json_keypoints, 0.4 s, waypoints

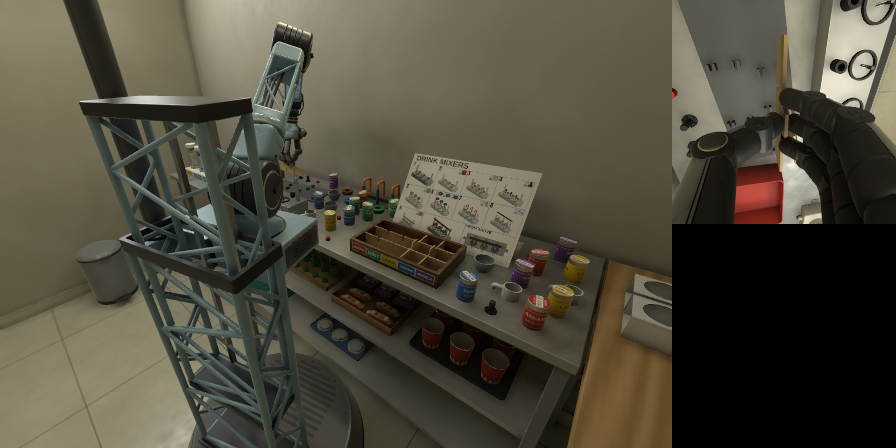R 737 380 969, -17 5 -98, -95 27 17, 0, tips 0 -11 174, 30 4 176, 0 11 179, -30 5 176. Base. Camera -435 -510 1367, 78 43 -46, 47 -88 -3
{"arm": {"points": [756.9, 374.9, 1086.7, 746.1, 377.7, 966.8, 727.2, 383.1, 970.3], "thumb": [0.0, -11.1, 174.3], "index": [30.3, 3.6, 176.0], "middle": [0.0, 11.2, 178.5], "ring": [-30.3, 5.3, 176.0]}, "base": [0.0, 0.0, 0.000]}

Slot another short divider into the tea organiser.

{"arm": {"points": [732.2, 270.5, 1087.5, 721.0, 275.1, 967.7, 703.7, 284.8, 971.4], "thumb": [0.0, -5.1, 172.3], "index": [30.3, 3.3, 176.0], "middle": [0.0, 0.2, 174.5], "ring": [-30.3, 4.3, 176.0]}}
